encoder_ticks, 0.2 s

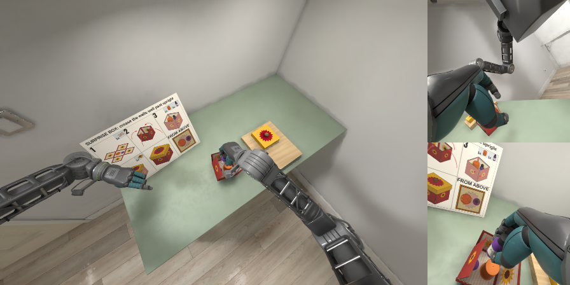R joints 21 28 -41 125 23 -82 40, 451 -49 150, -3 16 -99, 96 29 2, 21, tips 15 31 123, 24 66 125, 6 67 124, -11 43 56. L joints 92 84 -123 109 -17 69 65, 325 257 183, -14 -60 -79, 14 77 -62, 20, tips 15 -23 124, 15 -72 126, 6 -43 74, -10 -41 66. Torso joints 469. Base. Head 0 62. Camera 224 0 734, 47 0 -88, 0 -100 0
2290,2369,1585,3474,2307,1110,2502,21,15,31,123,24,66,125,6,67,124,-11,43,56,3091,3007,652,3293,1858,2829,2792,20,15,-23,124,15,-72,126,6,-43,74,-10,-41,66,469,0,0,2048,2048,2754

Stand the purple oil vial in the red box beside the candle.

2288,2370,1586,3474,2307,1113,2501,6,16,43,119,23,58,123,6,60,122,-11,43,56,3091,3007,652,3293,1858,2829,2792,20,15,-23,125,15,-72,126,6,-43,74,-10,-41,66,469,0,0,2048,2050,2754
